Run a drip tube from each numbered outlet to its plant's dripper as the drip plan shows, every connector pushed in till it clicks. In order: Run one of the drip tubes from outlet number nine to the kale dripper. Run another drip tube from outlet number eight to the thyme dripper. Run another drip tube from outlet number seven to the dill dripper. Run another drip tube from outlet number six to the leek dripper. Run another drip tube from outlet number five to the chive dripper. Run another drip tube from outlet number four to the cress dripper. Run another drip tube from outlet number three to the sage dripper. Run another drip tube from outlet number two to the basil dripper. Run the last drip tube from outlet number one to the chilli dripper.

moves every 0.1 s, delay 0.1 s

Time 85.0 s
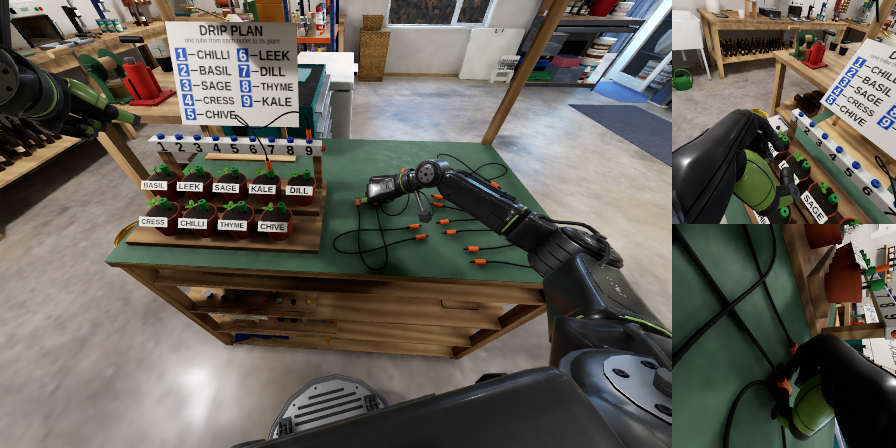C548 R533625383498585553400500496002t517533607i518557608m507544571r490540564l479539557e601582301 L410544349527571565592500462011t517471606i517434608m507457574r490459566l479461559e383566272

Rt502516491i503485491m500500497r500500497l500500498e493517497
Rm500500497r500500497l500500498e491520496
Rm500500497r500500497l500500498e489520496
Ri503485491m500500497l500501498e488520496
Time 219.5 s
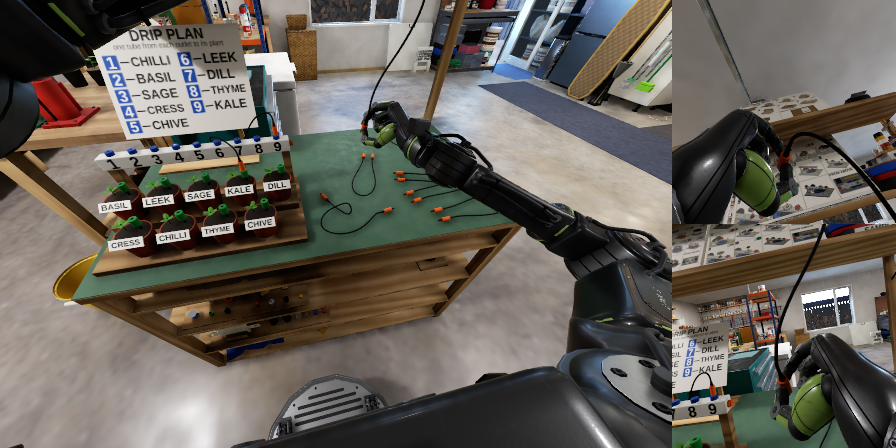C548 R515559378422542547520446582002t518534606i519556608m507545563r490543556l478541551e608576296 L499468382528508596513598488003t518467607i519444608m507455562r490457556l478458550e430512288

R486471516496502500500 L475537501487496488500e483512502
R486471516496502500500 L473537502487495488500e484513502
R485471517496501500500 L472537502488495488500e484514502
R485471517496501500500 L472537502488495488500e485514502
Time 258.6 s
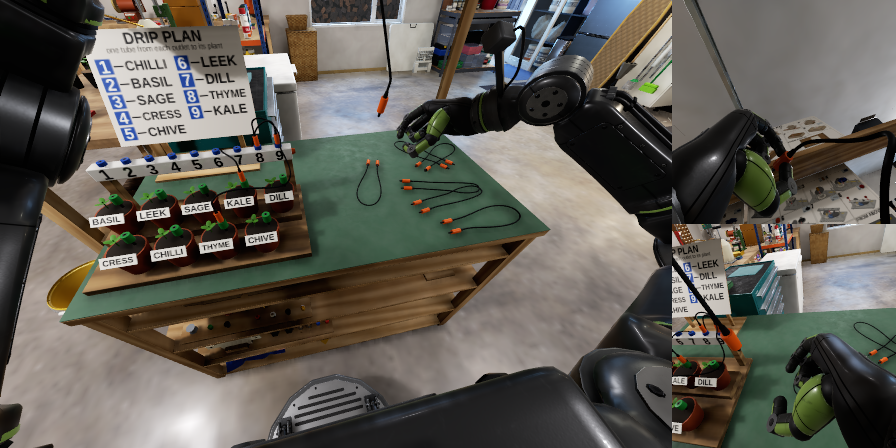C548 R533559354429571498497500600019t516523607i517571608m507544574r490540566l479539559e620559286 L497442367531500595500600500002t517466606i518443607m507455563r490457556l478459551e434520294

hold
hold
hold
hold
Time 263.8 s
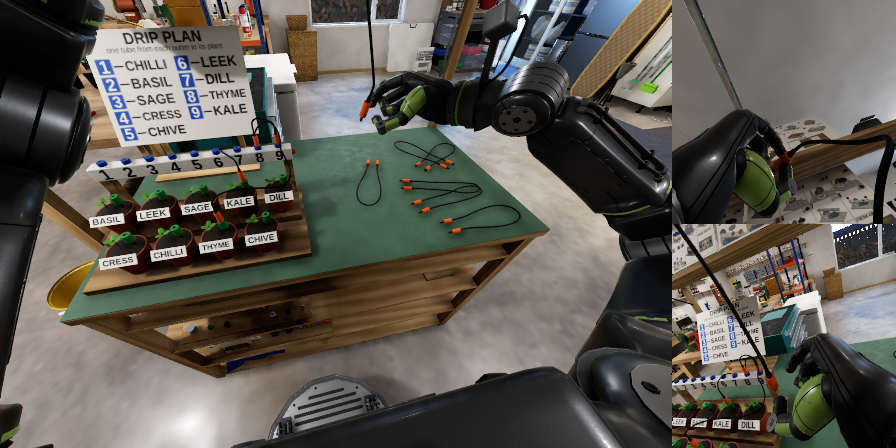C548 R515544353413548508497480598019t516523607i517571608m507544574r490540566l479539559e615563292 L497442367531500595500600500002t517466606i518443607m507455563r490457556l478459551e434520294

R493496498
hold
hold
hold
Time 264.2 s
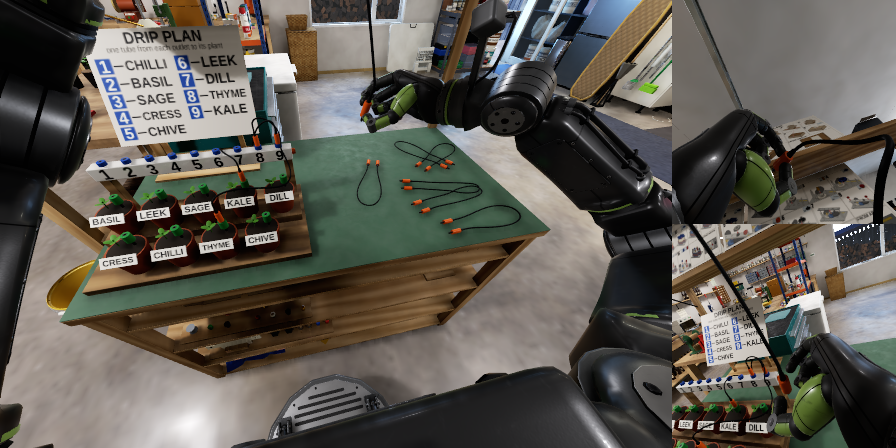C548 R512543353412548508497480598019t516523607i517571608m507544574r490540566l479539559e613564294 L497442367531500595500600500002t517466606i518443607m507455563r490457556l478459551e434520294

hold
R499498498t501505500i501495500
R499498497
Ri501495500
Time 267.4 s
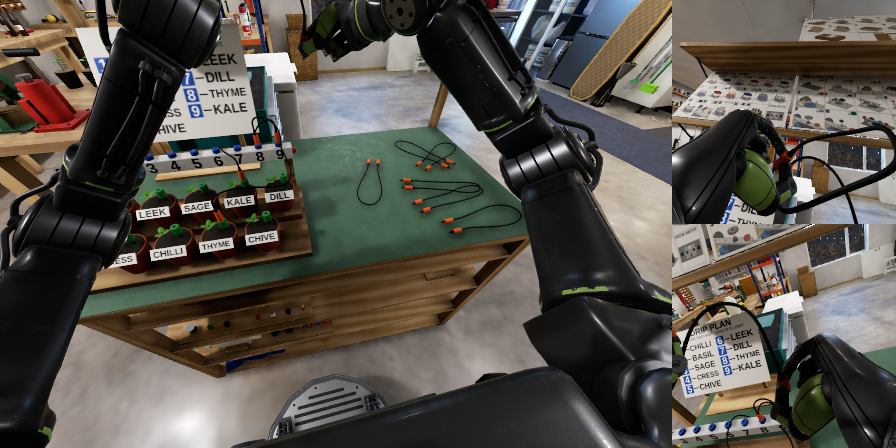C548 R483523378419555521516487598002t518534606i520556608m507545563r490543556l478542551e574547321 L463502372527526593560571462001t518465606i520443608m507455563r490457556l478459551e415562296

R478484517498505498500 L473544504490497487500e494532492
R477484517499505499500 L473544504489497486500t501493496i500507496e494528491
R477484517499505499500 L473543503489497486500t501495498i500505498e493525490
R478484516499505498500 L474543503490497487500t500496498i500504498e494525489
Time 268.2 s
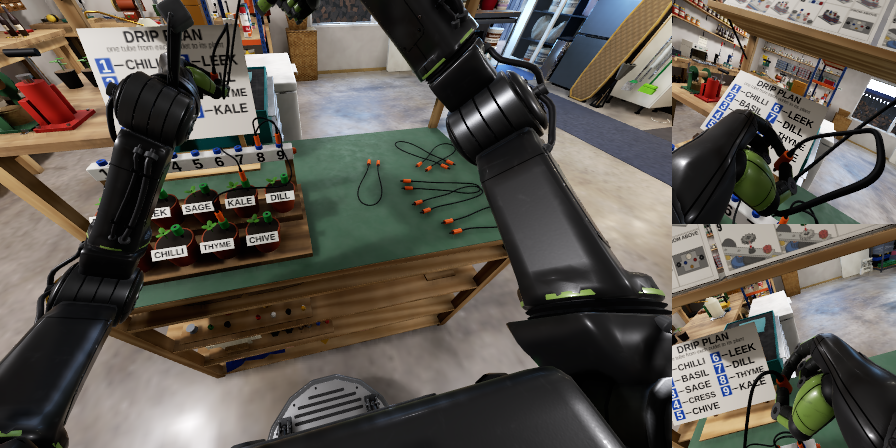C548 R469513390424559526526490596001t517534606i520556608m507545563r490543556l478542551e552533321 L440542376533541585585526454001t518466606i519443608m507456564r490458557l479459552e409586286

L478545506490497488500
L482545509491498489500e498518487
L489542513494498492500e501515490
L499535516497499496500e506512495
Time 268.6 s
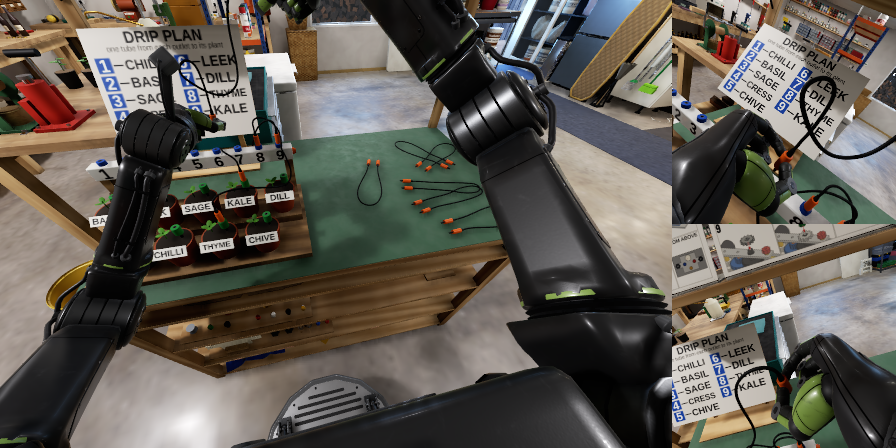C548 R469513390424559526526490596001t517534606i520556608m507545563r490543556l478542551e552533321 L432560379537546581589507455001t517466606i519443608m507456564r490458558l479459552e408593281

Rt503506497 L506525514e508509499
L505511507
L502501500500499500500
hold
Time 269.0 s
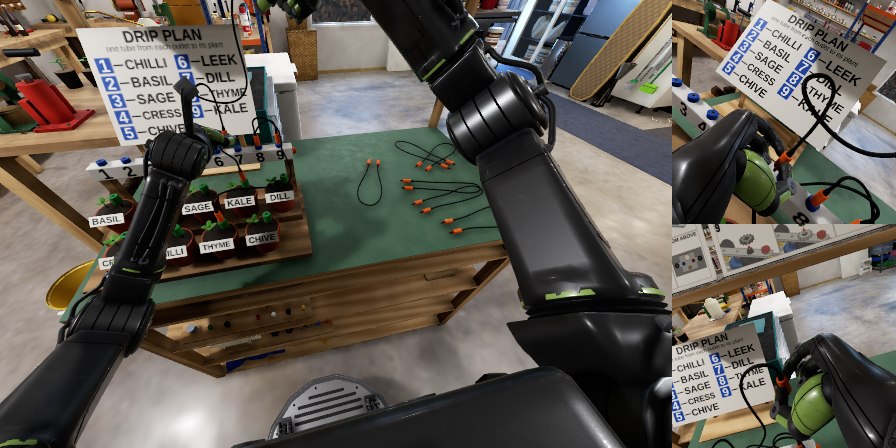C548 R469513390424559526526490596002t519534606i520556608m507545563r490543556l478542551e552533321 L433570384538546580589505455001t517466606i519443608m507456564r490458558l479459552e410596280

hold
hold
hold
R502499500 L501499501
R502499500
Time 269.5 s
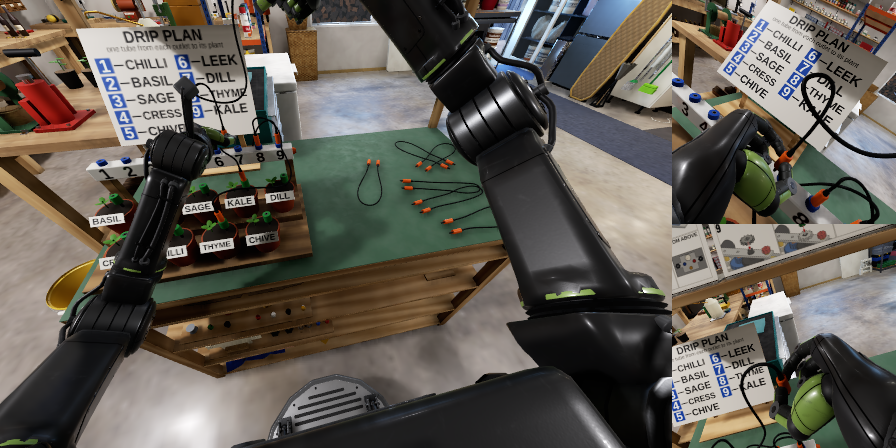C548 R469513390424559526526490596002t519534606i520556608m507545563r490543556l478542551e552533321 L433569384537546580589505456001t517466606i519443608m507456564r490458558l479459552e411596280

L501498500
R501499499 L501498499
hold
L501499499
L504505507497500500500
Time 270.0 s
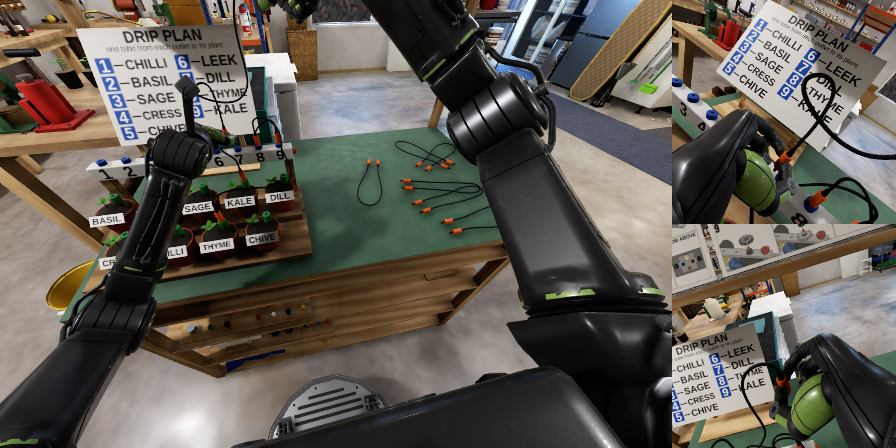C548 R469513391424559526526490596002t519534606i520556608m507545563r490543556l478542551e552533321 L433569384537546580589505456001t517466606i519443608m507456564r490458558l479459552e411596280

L508513519493499500500
L508513518493498500500
L504507507i501505497l500500501
L501503499r499500499l499500500
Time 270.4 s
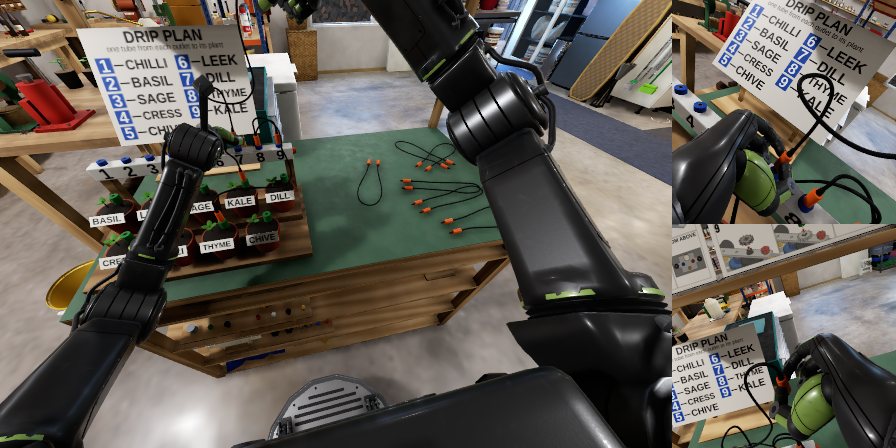C548 R469513391424559526526490596002t519534606i520556608m507545563r490543556l478542551e552533321 L435574390536552577590501456001t517466606i519443608m507456564r490458558l479459552e415594284

L499504497i501504498r499500500l500501500
L499504498
L500504499t500495498i500505498l501500500
L500504500t500494498i500506497m500499499r500499499
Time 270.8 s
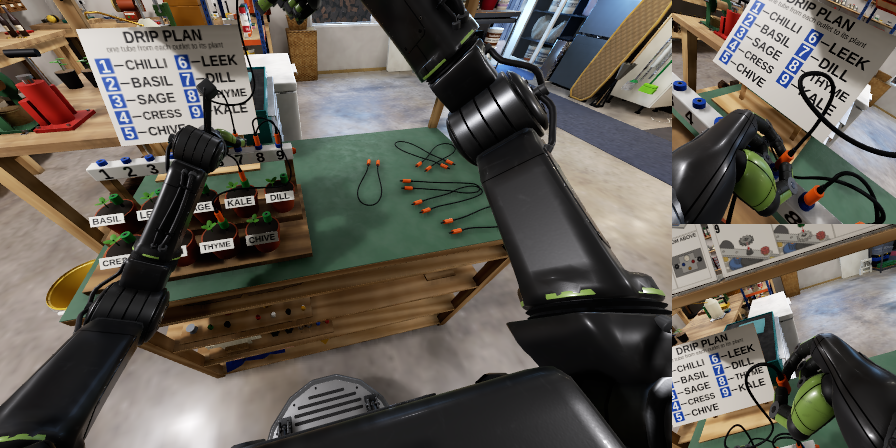C548 R469513391424559526526490596002t519534606i520556608m507545563r490543556l478542551e552533321 L436575390536552577590501457001t518466606i519443608m507456564r490458558l478459552e416594284

Lt500493497l500499499
Lt500492497i501508496
Li502508496m500500499r500500499
Lt500491496
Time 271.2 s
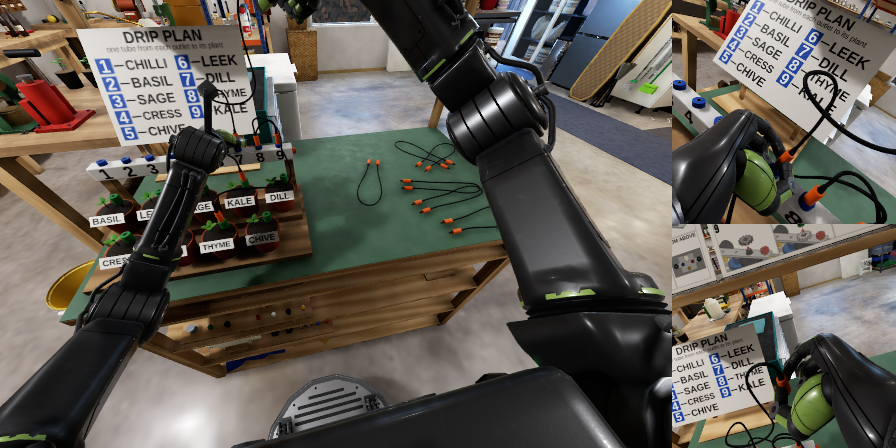C548 R469513391424559526526490596002t519534606i520556608m507545563r490543556l478542551e552533321 L435576391536552577590501457002t518465606i518443608m507455564r490457557l478458552e416595284

Rt500506497i501491494 Li502509495
L500504499500500502500t500488494i502512493
L500506499501500504500t500487494
L500507499501500503500t500487493i501512493
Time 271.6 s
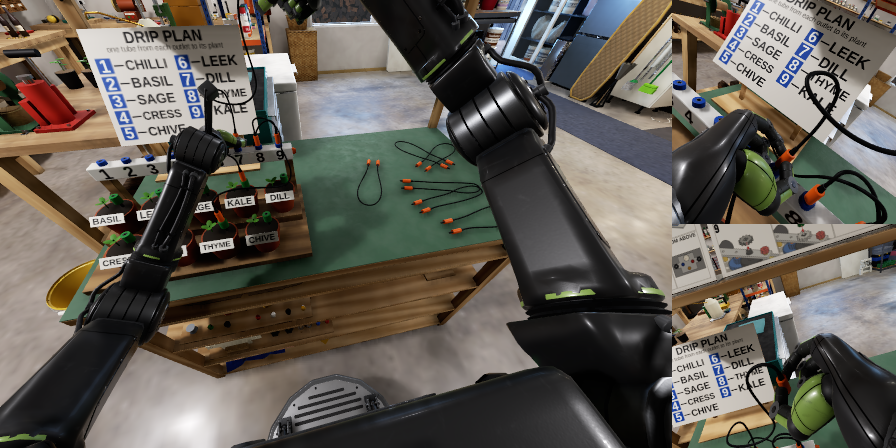C548 R469513391424559526526490596002t519534606i520556608m507545563r490543556l478542551e552533321 L436576391536553577590502457001t519465606i520443608m507455563r490457556l478458551e415595284

hold
hold
hold
hold
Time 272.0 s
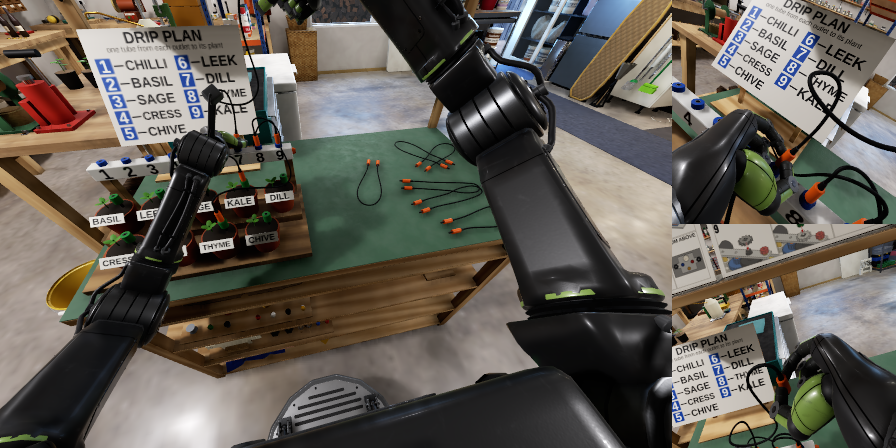C548 R469513391424559526526490596002t519534606i520556608m507545563r490543556l478542551e551533321 L436576391534552578590506457001t519465606i519443608m507455563r490457556l478458551e415595284

hold
hold
hold
L498504497
L497503496
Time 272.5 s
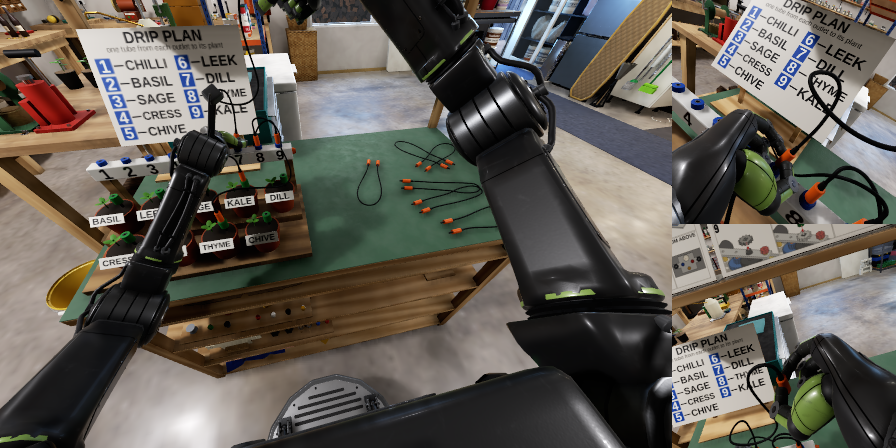C548 R469513391424559526526490596002t519534606i520556608m507545563r490543556l478542551e551533321 L436576391534552578590506457001t519465606i519443608m507455563r490457556l478458551e415595284

L497504495
L497504495
hold
hold
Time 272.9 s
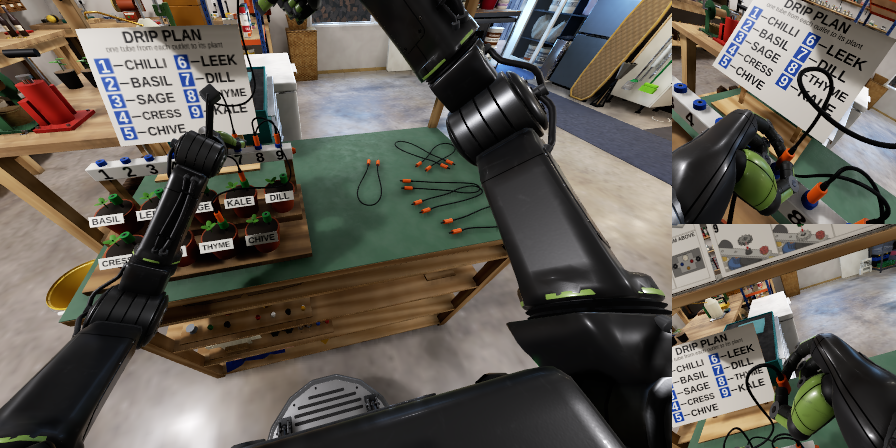C548 R469513391424559526526490596002t519534606i520556608m507545563r490543556l478542551e551533321 L435576390535552578590505456001t520465606i519443608m507455563r490457556l478458551e415596283

L499503497
hold
hold
L499504498500500501500t499484491i502515490
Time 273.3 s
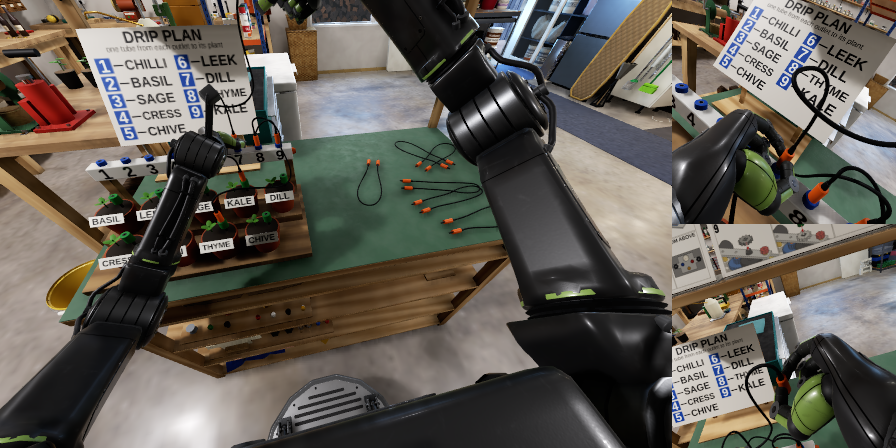C548 R469513391424559526526490596002t519534606i520556608m507545563r490543556l478542551e552533321 L435576389534552578590505457001t520465606i519443608m507455563r490457556l478458551e415596283

L499506499501500502500t501479487i504520486
L499507499501499504500t501478486i504521485
L499509499501499505500
L500511499501500504500
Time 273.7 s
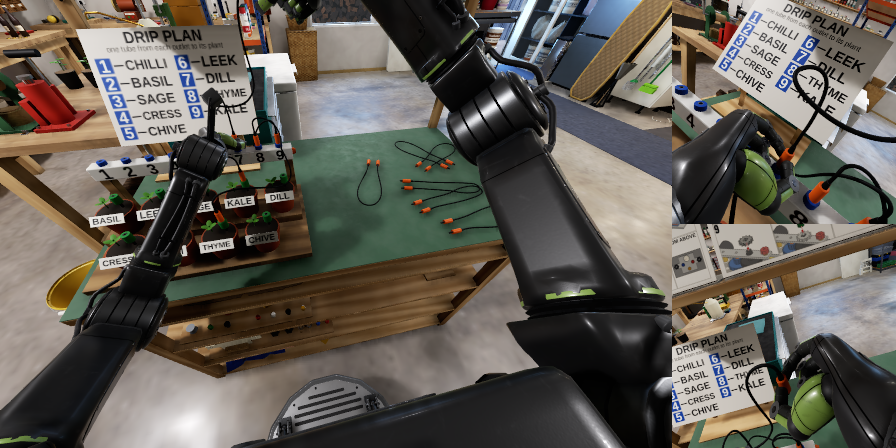C548 R469513391424559526526490596002t519534606i520556608m507545563r490543556l478542551e551533321 L435576390533552579590509457001t520465606i519443608m507455563r490457556l478458551e415596283

L500513499501500504500
L500514499501500505500e496504495
L500515499500500505500
hold
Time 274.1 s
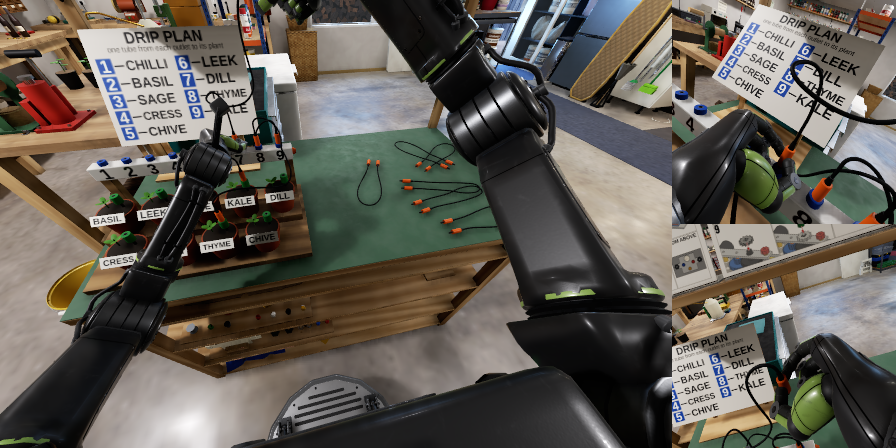C548 R469513391424559526526490596002t519534606i520556608m507545563r490543556l478542551e551533322 L435577390529551581589517457000t524463606i518443608m507455563r490457556l478458551e413597282

hold
hold
L500514501
L500514502
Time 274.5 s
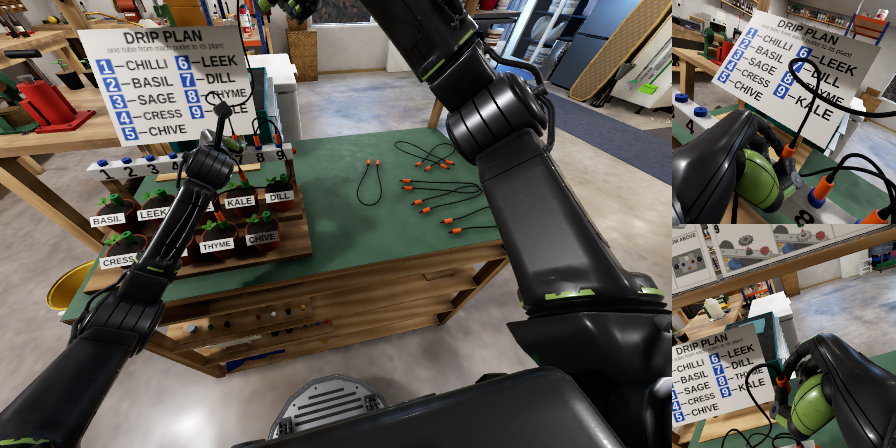C548 R469513391424559526526490596002t519534606i520556608m507545563r490543556l478542551e551533322 L435577390528551582588520457000t524463606i518443608m507455563r490457556l478458551e413597281

L500513502
hold
hold
hold
L500508501496499495500
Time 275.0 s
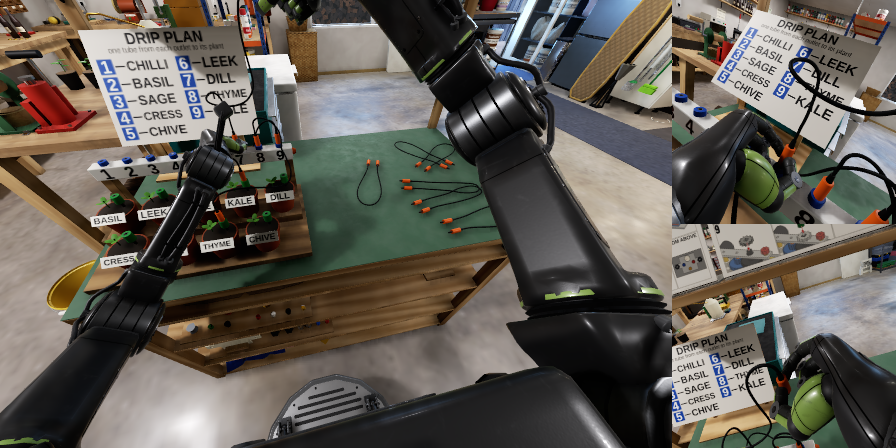C548 R469513392424559527526490596002t519534606i520556608m507545563r490543556l478542551e551533322 L434578391528551582588520457000t525463606i518443608m507455563r490457556l478458551e413597282

L500504501494499492500
L501503501496500494500
hold
hold
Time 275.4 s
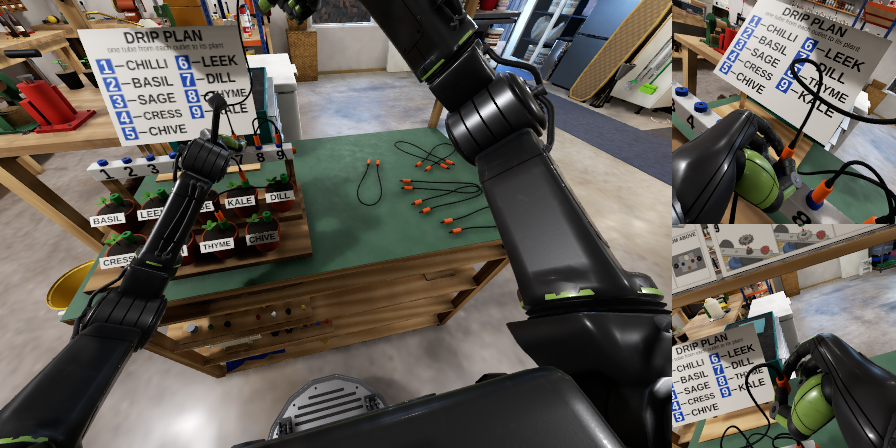C548 R469513391424559526526490596002t519534606i520556608m507545563r490543556l478542551e551533322 L435577391532552579590511457000t524463606i518443608m507455563r490457556l478458551e414596283

hold
hold
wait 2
L501499499500500500500
hold
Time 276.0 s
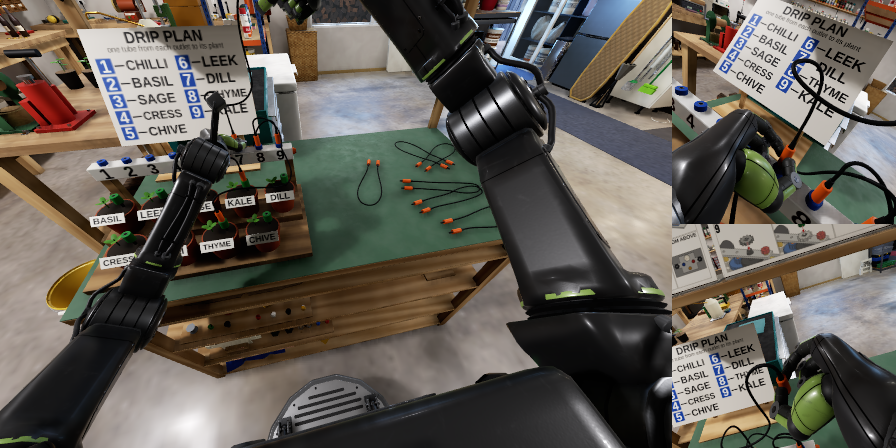C548 R469513391424559526526490596002t519534606i520556608m507545563r490543556l478542551e552533322 L435577390532552579590511457000t524463606i518443608m507455563r490457556l478458551e414596283

hold
hold
L501498499
hold
hold
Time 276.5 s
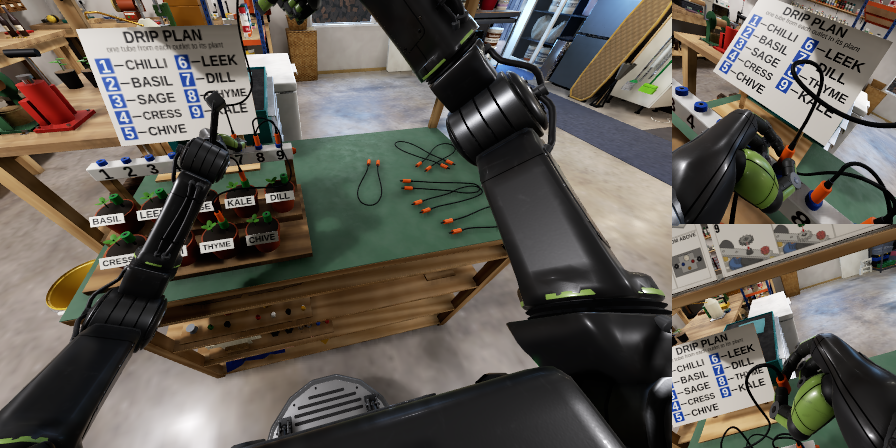C548 R469513391424559526526490596002t519534606i520556608m507545563r490543556l478542551e552533321 L435577390531552579590511457000t523463606i518443608m507455563r490457556l478458551e414596282

hold
Lt499479486
Lt498484490i503516489m500501502r500500501l500501501
Lt497496498i501504496m500501507r501503503l501501504
L500499499t495506501i499493499m499500508r500502506l500501505
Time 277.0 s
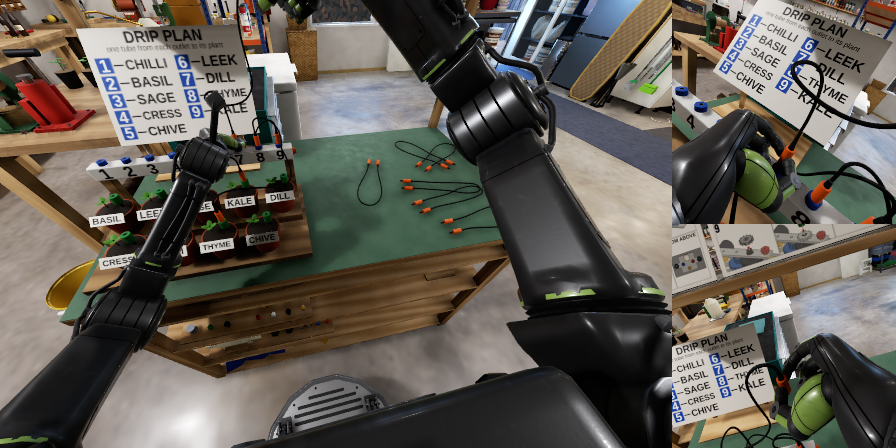C548 R469513391424559526526490596002t519534606i520556608m507545563r490543556l478542551e552533321 L435577390532552579590511457000t523464606i519443608m507456564r490458557l478459552e414596282

Lt495509502i498492500m499499507l500501504
Lt495509502i499492500m500500502r500500503
Lt498504499i500496500m500500502r500500503l500500502
Li500499500r500500503
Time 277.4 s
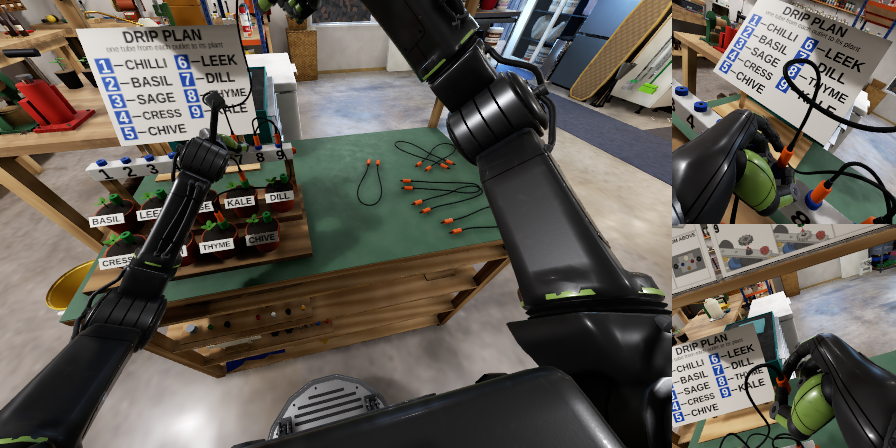C548 R469513391424559526526490596002t519534606i520556608m507545563r490543556l478542551e552533321 L435577390532552579590511457013t517472608i517434607m506456572r490460562l478460557e414596282

Lm500501503r500500504l501500502
Lt501499500m500501502r500500505
Li500501500
L499499500494500499500r500499504l500501501
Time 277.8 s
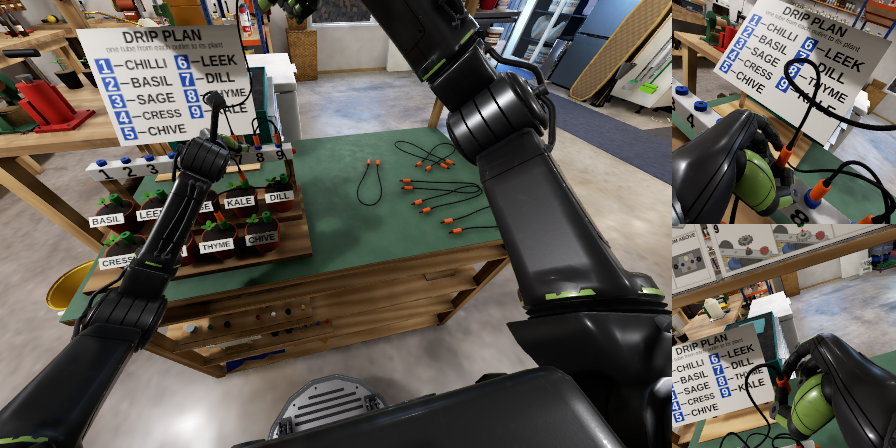C548 R469513391424559526526490596002t519534606i520556608m507545563r490543556l478542551e551533321 L435577390531552579590511457012t518472607i518434608m506457574r490461566l479460559e414596282

L498500501488500499500r500498503
L498498501486500499500
L498495501487500499500r499498502
L498495500491500499500
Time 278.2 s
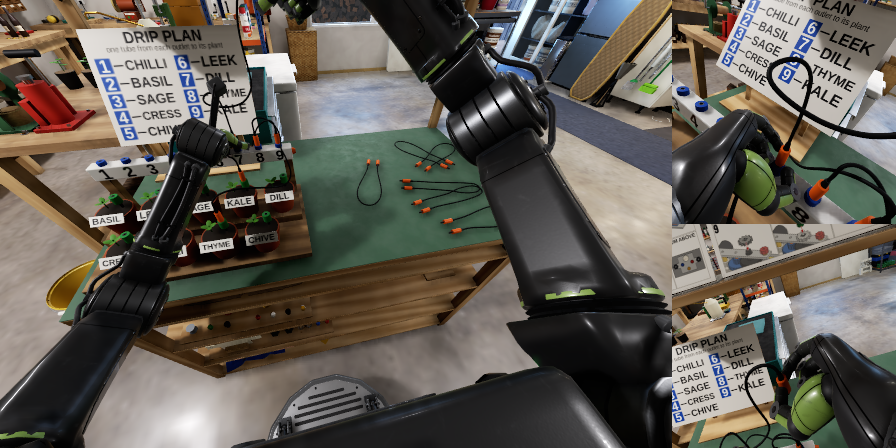C548 R469513391424559526526490596002t519534606i520556608m507545563r490543556l478542551e551533321 L435577390532564570590502457011t518471607i518434608m506457574r491460568l479461560e416591286

Lr499499501
Rt501506498i501491493 Lr500499499
hold
Lr500499499
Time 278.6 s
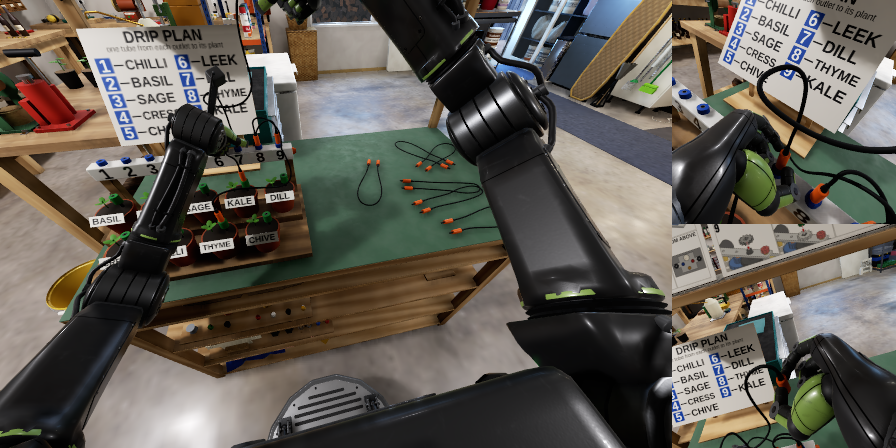C548 R469513391424559526526490596002t519533607i522556608m507545563r490543556l478542551e552533321 L435577390532568566590499457011t518471607i518434608m506457574r490459568l478461560e417588289

Lr500500499
Lt499496500i500505500r500501499
L500497498t500495500r500501499
L501495497i501505500
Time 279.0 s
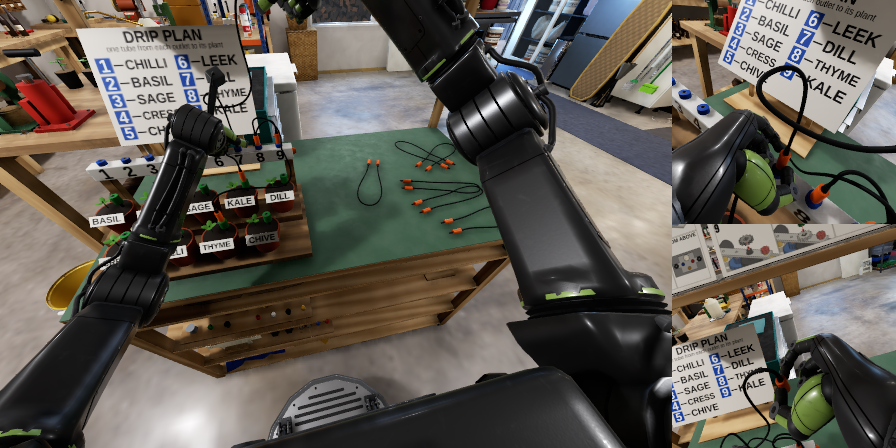C548 R469513391424559526526490596002t519533607i523555607m507545563r490543556l478542551e552533321 L435577390532568566590499457008t517469607i518437608m506457574r490459567l478461560e417588288

L501495497i501505500
Lt500503499i501505500
Lt500503500i500501500
Lt500496498i500504498m500500499r500500499l501500499
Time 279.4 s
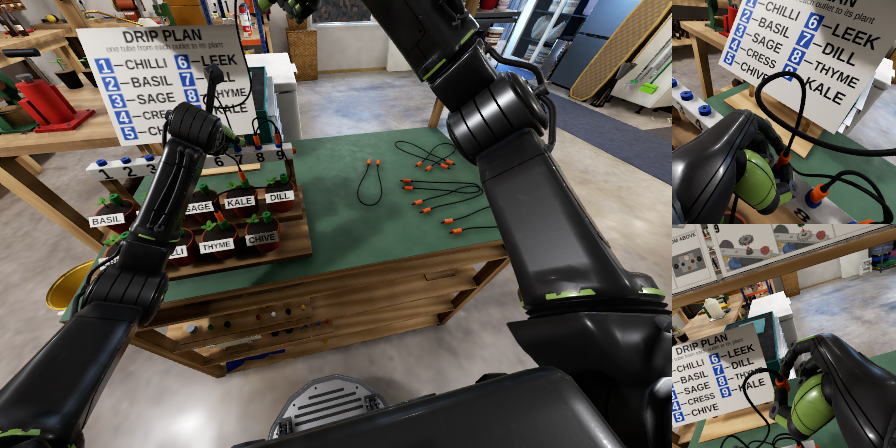C548 R469513391424559526526490596002t519533607i523555607m507545563r490543556l478542551e552533321 L435576389532567566590499457004t518469606i519442608m506457574r490460566l478461560e417588289

Lt501490496i501508495m500500497r500500497l501500497
Lt501487494i502511494
Lt501488494i502512493m500500497r500500497l501500497
Lt501488494m500500497r500500497l501499497
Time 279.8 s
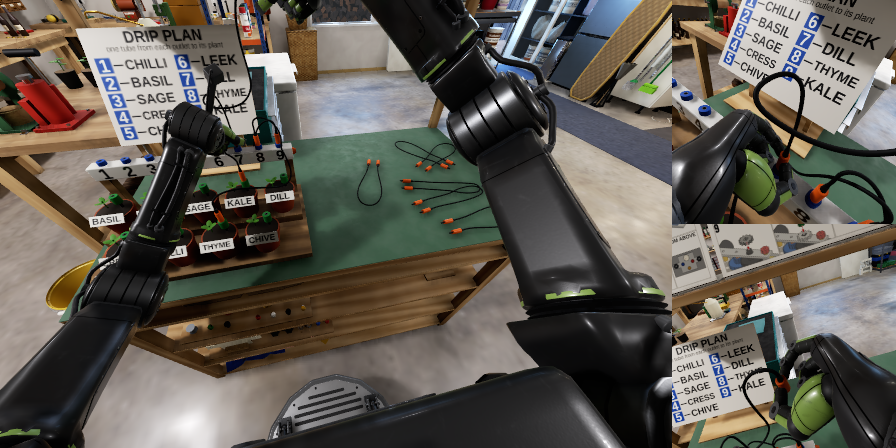C548 R469513391424559526526490596002t519533607i523555607m507545563r490543556l478542551e552533321 L435576389532567566590499457001t518466606i519443608m506457572r490460564l479461557e417588288

Lt501488494m500500497r500500497
Lt501487494i496509495m500500497r500500497l500500498
Rt502507497i498491495 Lm500500497r500500497l500500498
hold
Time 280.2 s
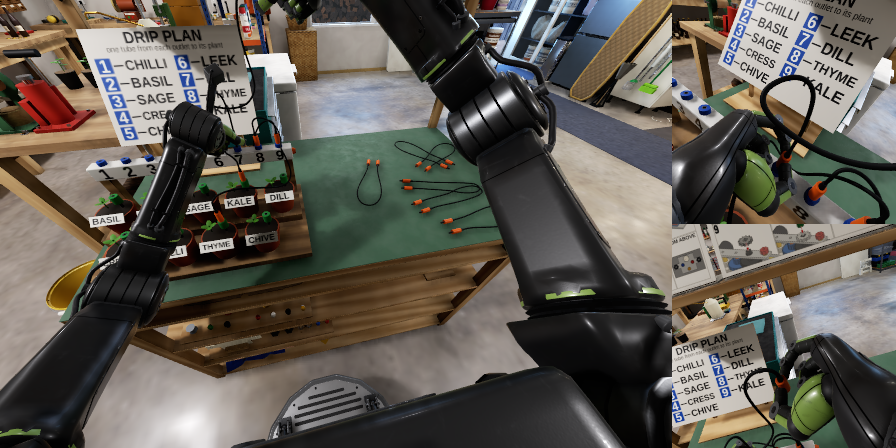C548 R469513391424559526526490596002t519533607i523555607m507545563r490543556l478542551e551533321 L435575389533567566590499457000t517466606i525445608m506457568r490460560l479460554e417588289

Lt502487494i497511493m500500497r500499497l500499498
hold
hold
Li500513492m500499498r500499499l500499499
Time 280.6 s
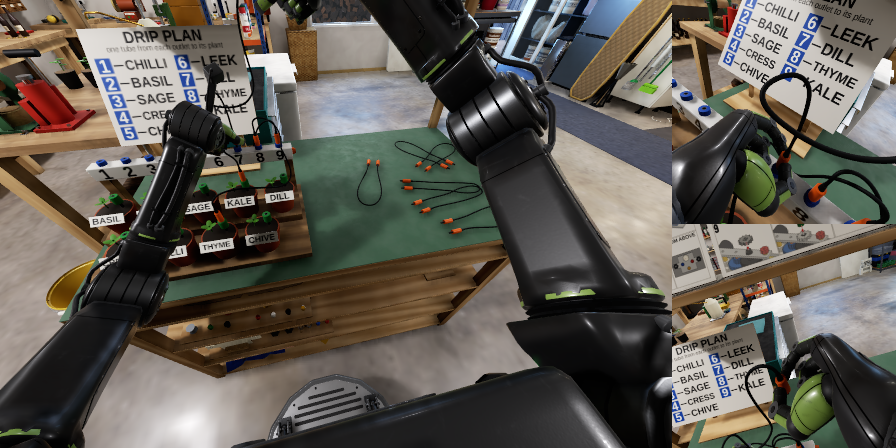C548 R469513391424559526526490596002t520533607i521555608m507545563r490543556l478542551e551533321 L435575389533567566590499457000t517465606i521444608m506457564r490459557l479460552e417587289

hold
Lm500499499
Lt501492496i501507495m500500503r500500502l500501501
Lt501500499i500497498m500500506r500501506l501501503
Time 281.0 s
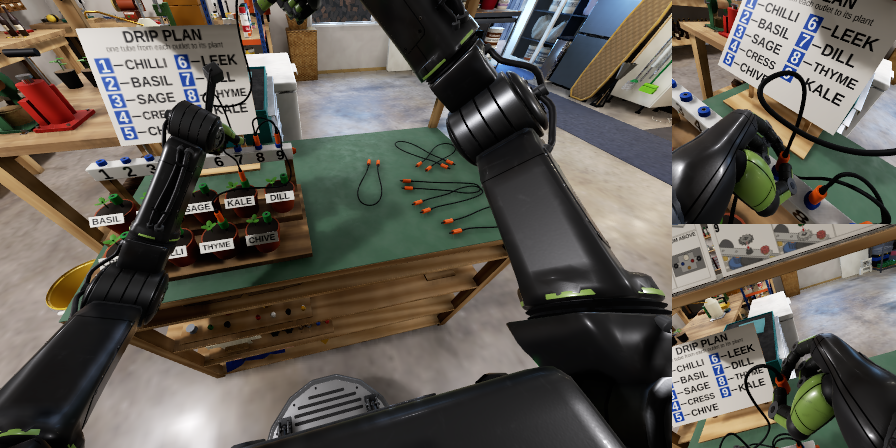C548 R469513391424559526526490596002t520533607i521555608m507545563r490543556l478542551e552533321 L435575390532567567590499457001t517466606i518444608m506456563r490458557l478459551e417587289

Lt500505500i499492499m500503508l501502507
Rt501508496i499492495 Lt500507501i499491500m500501508
Lr500500502
Lt500502500i500498500r500500502l500500502
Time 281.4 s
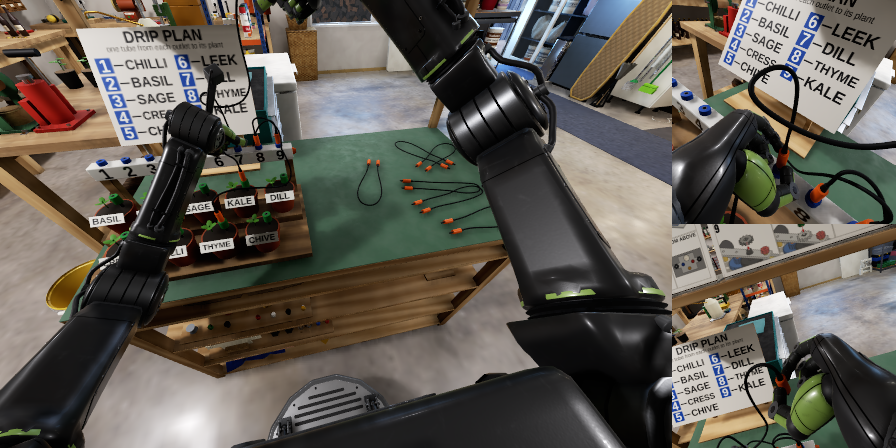C548 R469513391424559526526490596002t520533607i520555608m507545563r490543556l478542551e552533321 L435576389532567566590499457010t517471607i518435607m506458573r490459563l479461558e417588289

Ri501493496 Lm500499501r500500502l500500502
Li500501500r500500502
hold
hold
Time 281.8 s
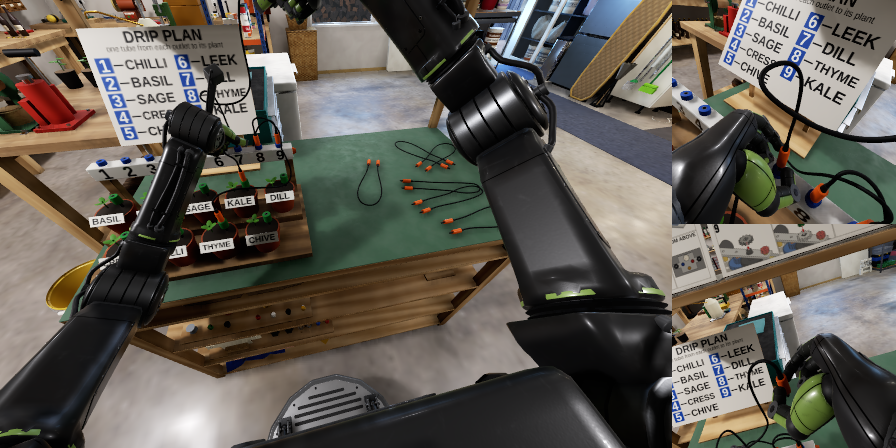C548 R469513391424559526526490596002t521533607i519555607m507545563r490543556l478542551e552533321 L435576389532567566590499457012t518472606i518434607m506457574r490459565l479461560e417588289

hold
hold
hold
Rt499508496
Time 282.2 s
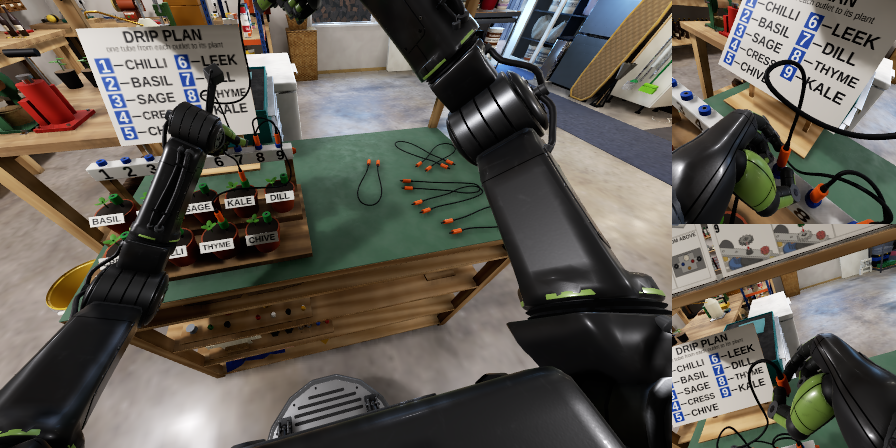C548 R469513391424559526526490596002t521533607i519555607m507545563r490543556l478542551e552533321 L435576389532567566590499457012t518472606i518434608m506456574r490459565l479461560e417588289

hold
hold
hold
L498498501t500495500i501505500
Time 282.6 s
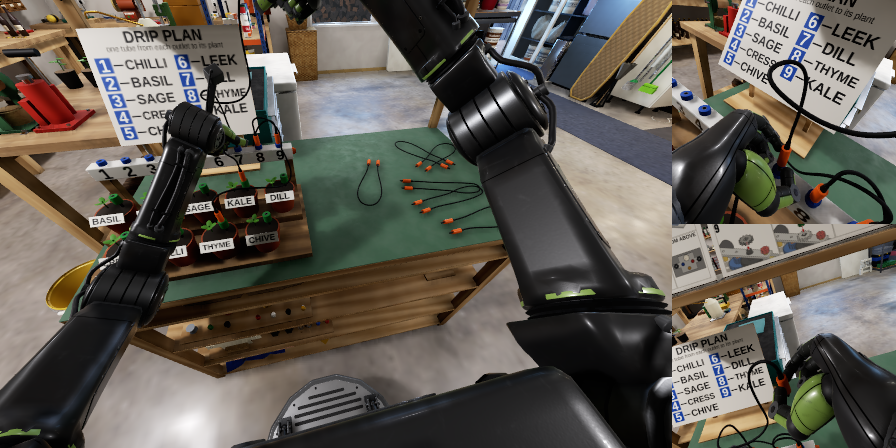C548 R469513391424559526526490596002t520533607i519556608m507545563r490543556l478542551e552533321 L435576389532567566590499457012t518472606i518434608m506456574r490459565l479461560e417588289

L497497502
L498497501i500505500
Lt500498500i500505500
L500499499i500505500
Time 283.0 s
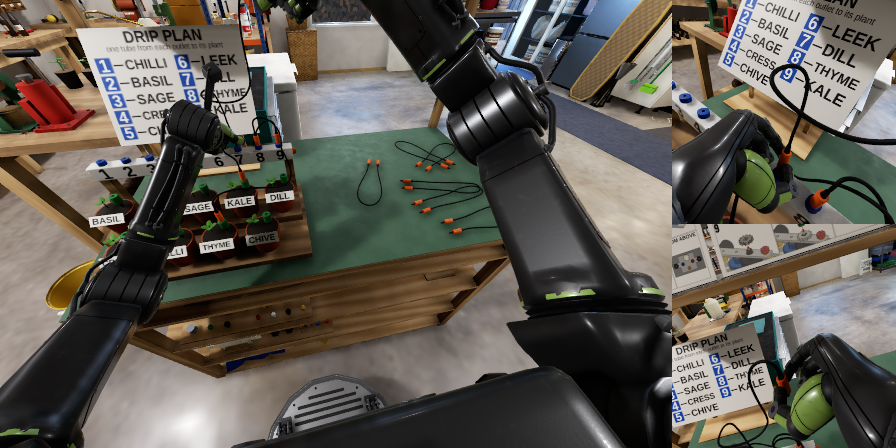C548 R469513391424559526526490596002t520533607i519556608m507545563r490543556l478542551e552533321 L434575390532567566590499457005t518468606i518440608m506456574r490459565l479461560e417587289

Lt500502500i500501500
Lt500495497i501505497m500500499r500500499l500500499
Lt501489495i502510495m500500497r500500497l501500497
Lt501487494i502512494
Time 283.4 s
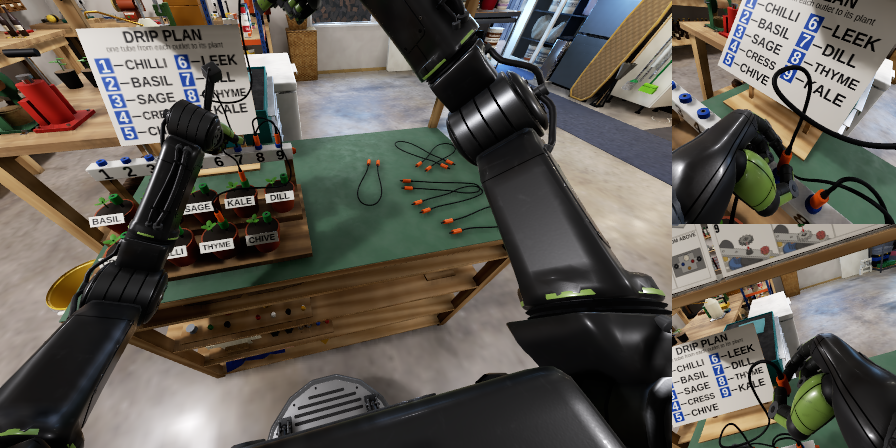C548 R469513391424559526526490596002t520533607i519556608m507545563r490543556l478542551e552533321 L434575390532567566590499457003t518468606i519443607m506456573r490459565l479461559e417587289

Rt499507496 Lt501487493i502511494m500500497r500500497l501500497
Lt501486493i502511494m500500497r500500497l500500497
Lm500500497
Li502512494m500500497r500500497l500499498
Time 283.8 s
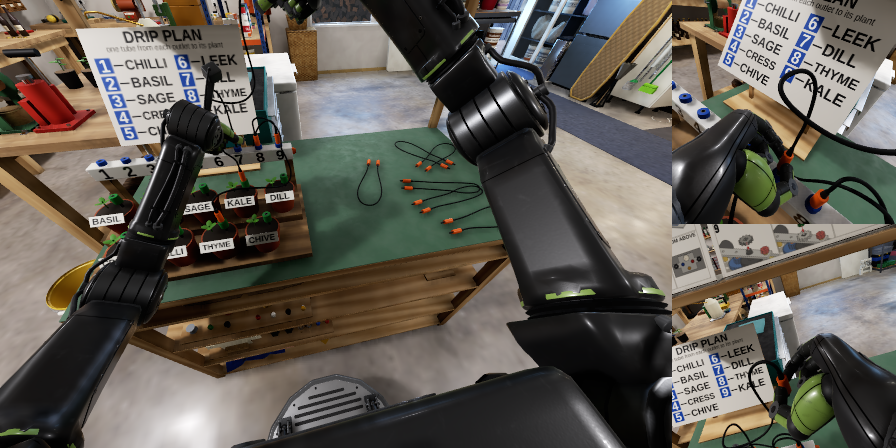C548 R469513391424559526526490596002t519533607i519556608m507545563r490543556l478542551e552533321 L434575390532567566590499457002t518467607i519444607m507456569r490460560l479461555e417587289

hold
Lt501487493i501510494l500500499
Lt501495497i497503497m500500502r500500502l500500502
Lt501503499i494494499m500500506r499499505
